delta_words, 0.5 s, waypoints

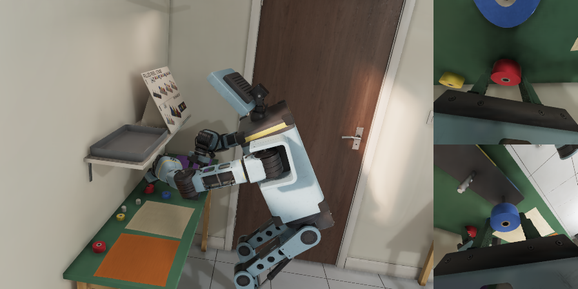R -65 691 1465, -23 94 -25, 77 1 -64, 56. L -298 780 1484, -42 85 33, -61 1 -79, 57. Base. Camera 804, 3 33 95, 100 -9 0

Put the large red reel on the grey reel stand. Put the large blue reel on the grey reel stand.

R down 14 tipaway 0 close 5 L right 0 tipaway 0 close 5 B500500500
